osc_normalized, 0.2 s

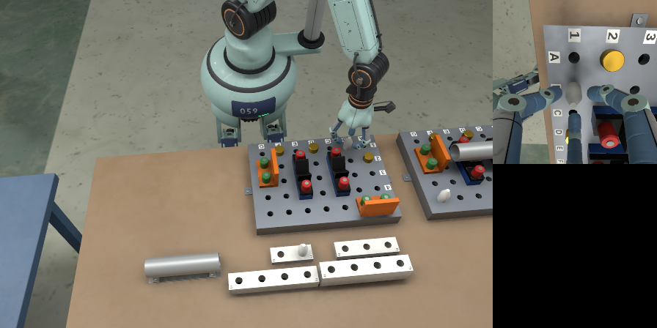R 290 251 82, 0 0 -100, 87 -50 0, 38, tips 0 -27 147, 23 13 146, -23 13 146. Base. Camera 982 -89 961, -59 4 -81, 10 99 -3

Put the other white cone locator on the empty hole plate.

[0.038, -0.022, 0.216, 0.002, -0.002, 0.054, 0.47, 0.000, 0.000, 0.000, 0.000, 0.000, 0.000, 0.000, 0.000, 0.000, 0.000, 0.000, 0.000]
